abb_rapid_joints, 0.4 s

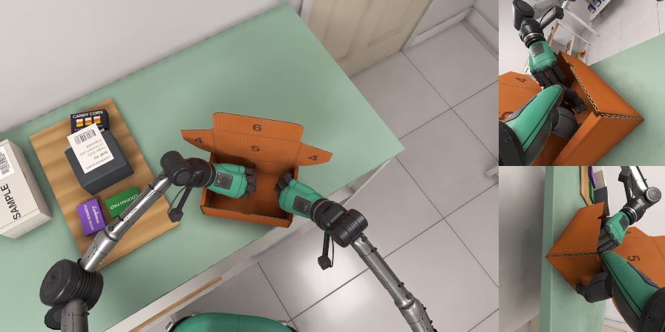R joints 44 45 -38 114 59 -57 -48, 543 -103 34, 59 -3 -81, 12 99 5, 5, tips 12 38 124, 21 57 124, 4 58 125, -13 60 121, -28 61 109. L joints 59 31 -47 91 82 -72 -67, 547 41 19, 33 -11 -94, 21 98 -4, 22, tips 15 -29 124, 21 -66 125, 4 -67 125, -13 -68 122, -27 -70 109. Torso joints 229. Base. Camera 256 0 962, 35 1 -94, 9 -100 2
T_ROB_R: MoveAbsJ [43.9,45.1,-38.4,114.2,59.3,-57.2,-48.0], vmax, fine, tool0;
T_ROB_R: g_MoveTo 5.4;
T_ROB_R: Set_thumb [11.9,37.5,123.6];
T_ROB_R: Set_index [21.1,57.4,124.0];
T_ROB_R: Set_middle [3.5,58.4,125.0];
T_ROB_R: Set_ring [-12.9,60.4,120.9];
T_ROB_R: Set_little [-27.5,61.1,109.2];
T_ROB_L: MoveAbsJ [59.2,31.1,-46.7,90.7,82.0,-72.4,-67.2], vmax, fine, tool0;
T_ROB_L: g_MoveTo 22.0;
T_ROB_L: Set_thumb [15.0,-29.2,123.9];
T_ROB_L: Set_index [20.9,-65.8,124.7];
T_ROB_L: Set_middle [4.3,-66.7,125.4];
T_ROB_L: Set_ring [-12.8,-67.7,121.5];
T_ROB_L: Set_little [-27.4,-70.0,109.4];
Set_torso [229.1];
Set_base [0.0,0.0,0.0];

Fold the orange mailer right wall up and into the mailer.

T_ROB_R: MoveAbsJ [51.4,38.2,-40.4,99.3,66.5,-58.2,-60.4], vmax, fine, tool0;
T_ROB_R: g_MoveTo 0.0;
T_ROB_R: Set_thumb [13.9,49.2,119.7];
T_ROB_R: Set_index [20.9,55.8,123.8];
T_ROB_R: Set_middle [3.8,56.1,123.5];
T_ROB_R: Set_ring [-12.9,59.8,120.7];
T_ROB_R: Set_little [-27.5,60.7,109.1];
T_ROB_L: MoveAbsJ [63.2,26.3,-46.7,79.2,80.8,-71.8,-69.8], vmax, fine, tool0;
T_ROB_L: g_MoveTo 28.0;
T_ROB_L: Set_thumb [15.0,-24.1,124.5];
T_ROB_L: Set_index [21.1,-69.5,125.7];
T_ROB_L: Set_middle [4.3,-68.8,125.4];
T_ROB_L: Set_ring [-12.7,-69.2,121.5];
T_ROB_L: Set_little [-27.5,-70.5,109.4];
Set_base [0.2,0.1,0.0];
